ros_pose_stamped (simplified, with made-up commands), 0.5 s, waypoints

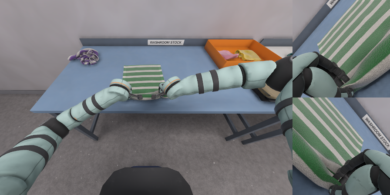R 551 -88 831, 5 0 -100, 100 7 5, 8, tips 13 28 105, 18 48 106, 3 49 105. L 541 96 832, 5 0 -100, -100 -7 -5, 10, tips 13 -27 105, 18 -50 106, 4 -50 105. Base. Head 0 40. Camera 190 0 1281, 60 0 -80, 0 -100 0
right_pose: {position: {x: 0.5512, y: -0.0879, z: 0.8305}, orientation: {x: 0.683, y: 0.730, z: 0.019, w: 0.017}}
right_gripper: {position: 0.0079}
right_thumb: {thumb_x: 0.0126, thumb_y: 0.0280, thumb_z: 0.1047}
right_index: {index_x: 0.0179, index_y: 0.0480, index_z: 0.1055}
right_middle: {middle_x: 0.0034, middle_y: 0.0490, middle_z: 0.1052}
left_pose: {position: {x: 0.5408, y: 0.0957, z: 0.8316}, orientation: {x: -0.730, y: 0.683, z: -0.019, w: 0.018}}
left_gripper: {position: 0.0096}
left_thumb: {thumb_x: 0.0133, thumb_y: -0.0275, thumb_z: 0.1046}
left_index: {index_x: 0.0178, index_y: -0.0499, index_z: 0.1056}
left_middle: {middle_x: 0.0036, middle_y: -0.0495, middle_z: 0.1052}
base: {forward: 0.0000, left: 0.0000, turn_left: 0.000}
head: {pan: -0.001, tilt: 0.701}

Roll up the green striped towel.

right_pose: {position: {x: 0.5561, y: -0.0872, z: 0.8335}, orientation: {x: 0.678, y: 0.725, z: -0.087, w: -0.082}}
right_gripper: {position: 0.0046}
right_thumb: {thumb_x: 0.0123, thumb_y: 0.0295, thumb_z: 0.1045}
right_index: {index_x: 0.0178, index_y: 0.0466, index_z: 0.1051}
right_middle: {middle_x: 0.0034, middle_y: 0.0488, middle_z: 0.1048}
left_pose: {position: {x: 0.5462, y: 0.0954, z: 0.8347}, orientation: {x: -0.725, y: 0.678, z: 0.082, w: -0.091}}
left_gripper: {position: 0.0072}
left_thumb: {thumb_x: 0.0133, thumb_y: -0.0293, thumb_z: 0.1042}
left_index: {index_x: 0.0178, index_y: -0.0492, index_z: 0.1054}
left_middle: {middle_x: 0.0036, middle_y: -0.0491, middle_z: 0.1047}
base: {forward: 0.0001, left: 0.0000, turn_left: 0.000}
head: {pan: -0.002, tilt: 0.701}
